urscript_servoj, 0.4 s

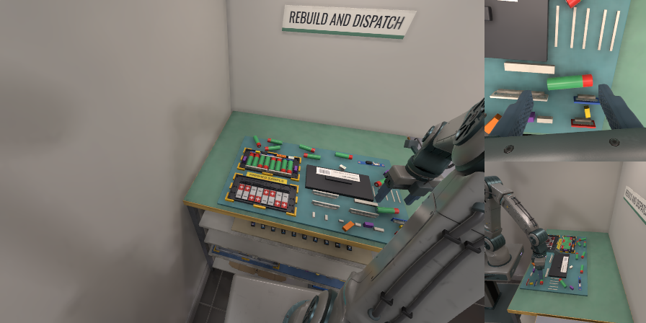R joints 26 13 -6 115 1 53 -37, 421 -219 76, -1 0 -100, 8 -100 0, 75. Torso joints 373. Base. Camera 3 164 586, 69 13 -72, 18 -98 0
servoj([0.4494, 0.2344, -0.1063, 1.9996, 0.0260, 0.9169, -0.6511])
rq_move(81)
set_torso([0.373])
set_base([0.000, 0.000, 0.0000])

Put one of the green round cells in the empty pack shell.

servoj([0.4696, 0.2660, -0.1082, 2.0300, 0.0357, 0.8506, -0.6975])
